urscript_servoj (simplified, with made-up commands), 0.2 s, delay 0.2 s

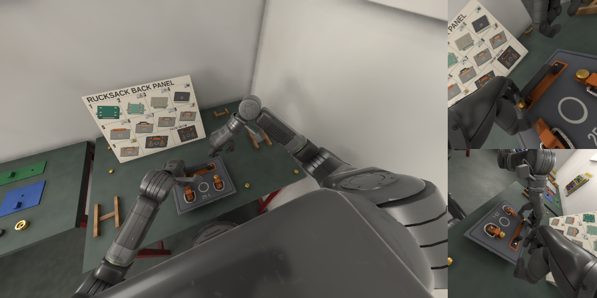R joints 27 38 -27 113 77 -89 -44, 362 -149 957, 0 0 -100, 2 100 0, 15, tips 17 26 106, 17 68 108, 6 43 74, -10 40 66, -22 39 60. L joints 13 15 -44 121 1 -85 31, 364 23 890, 3 -2 -100, -95 32 -4, 16, tips 17 -25 107, 17 -68 108, 6 -44 69, -10 -41 61, -22 -40 55. Torso joints 384. Base. Head -23 55. Camera 57 -29 1465, 53 -22 -82, -39 -92 0
right: servoj([0.4728, 0.6570, -0.4688, 1.9689, 1.3497, -1.5558, -0.7748])
right: rq_move(216)
right: set_thumb([0.017, 0.026, 0.106])
right: set_index([0.017, 0.068, 0.108])
right: set_middle([0.006, 0.043, 0.074])
right: set_ring([-0.010, 0.040, 0.066])
right: set_little([-0.022, 0.039, 0.060])
left: servoj([0.2195, 0.2551, -0.7713, 2.1099, 0.0194, -1.4751, 0.5373])
left: rq_move(213)
left: set_thumb([0.017, -0.025, 0.107])
left: set_index([0.017, -0.068, 0.108])
left: set_middle([0.006, -0.044, 0.069])
left: set_ring([-0.010, -0.041, 0.061])
left: set_little([-0.022, -0.040, 0.055])
set_torso([0.384])
set_base([0.000, 0.000, 0.0000])
set_head([-0.3992, 0.9594])

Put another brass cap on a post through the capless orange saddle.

right: set_middle([0.006, 0.044, 0.074])
right: set_ring([-0.010, 0.041, 0.066])
right: set_little([-0.022, 0.040, 0.060])
left: servoj([0.2307, 0.2502, -0.7664, 2.1228, 0.0271, -1.4991, 0.5333])
left: rq_move(210)
left: set_index([0.017, -0.069, 0.107])
left: set_middle([0.006, -0.044, 0.074])
left: set_ring([-0.010, -0.041, 0.063])
left: set_little([-0.021, -0.039, 0.058])
set_base([0.000, 0.000, -0.0003])
